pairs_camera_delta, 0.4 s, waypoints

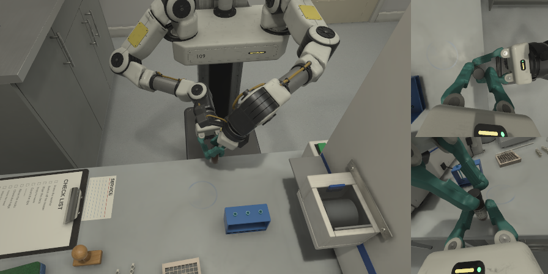R 25 45 738, 21 90 -38, -98 18 -12, 21. L 25 26 702, -45 46 76, 23 -77 60, 20. Camera 666, -1 -62 -79

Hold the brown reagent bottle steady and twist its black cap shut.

R: position x=-1 y=+0 z=+0 rotation rx=+0.0 ry=+0.1 rz=-0.1 grip=-21 | L: position x=+1 y=+0 z=+0 rotation rx=-0.1 ry=+9.3 rz=+12.4 grip=+10
